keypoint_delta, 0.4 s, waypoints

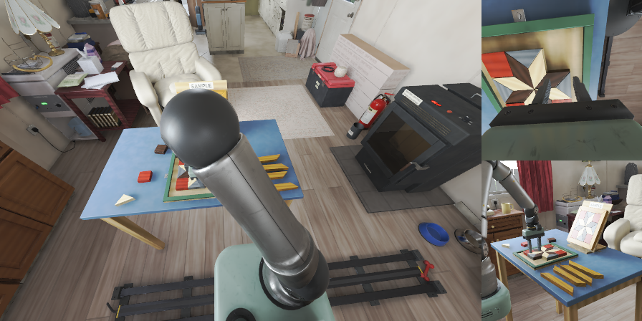R -173 624 398, 1 100 0, 10 0 -99, 44. Base. Camera 690, 0 78 62, 100 0 0

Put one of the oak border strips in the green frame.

R654490525498501500499501500 B500500500
